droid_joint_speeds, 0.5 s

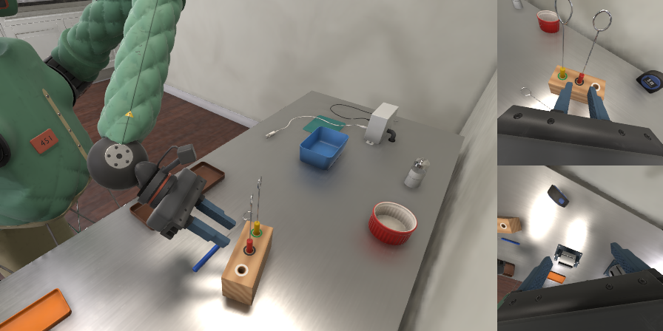R joints 0 114 14 99 116 -99 14, 599 -655 260, 0 0 -100, 0 -100 0, 110. L joints 132 -8 -114 108 65 -66 118, 651 -328 103, 80 -15 -58, -18 -98 1, 30. Torso joints 443. Camera 693 -637 492, -1 79 -61, 100 3 2

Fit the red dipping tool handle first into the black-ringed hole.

[-0.01, 0.00, 0.00, 0.00, 0.00, 0.00, 0.00, 0.00, 0.12, 0.07, 0.15, 0.11, 0.14, -0.10, -0.03, 0.73, 0.000]
